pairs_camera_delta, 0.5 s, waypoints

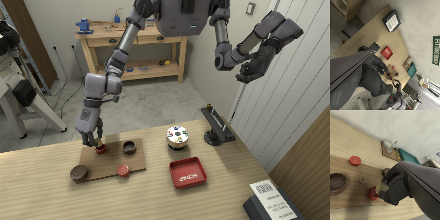R -273 118 646, -1 76 65, -23 63 -74, 21, tips 16 31 123, 22 68 126, 5 66 125, -12 43 56, -28 40 51. L 268 -145 562, -96 17 -23, -9 -95 -31, 37, tips 15 -21 125, 23 -73 126, 5 -73 125, -11 -40 66, -27 -38 59. Base. Camera 600, 2 -76 -65

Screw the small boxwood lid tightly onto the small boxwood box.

R: position x=+0 y=+8 z=+9 rotation rx=-1.7 ry=+1.0 rz=-0.5 grip=-15 thumb thumb_x=+2 thumb_y=+27 thumb_z=-11 index index_x=-1 index_y=-17 index_z=-5 middle middle_x=+0 middle_y=-13 middle_z=-5 ring ring_x=+0 ring_y=+0 ring_z=+0 little little_x=+0 little_y=+0 little_z=+0 | L: position x=+0 y=+0 z=+0 rotation rx=-0.1 ry=+0.1 rz=+0.0 grip=+1 thumb thumb_x=+0 thumb_y=+0 thumb_z=+0 index index_x=+0 index_y=-1 index_z=+0 middle middle_x=+0 middle_y=-1 middle_z=+0 ring ring_x=+0 ring_y=-1 ring_z=-1 little little_x=+0 little_y=+0 little_z=+0 | base forward=+0 left=+0 turn_left=+0.0
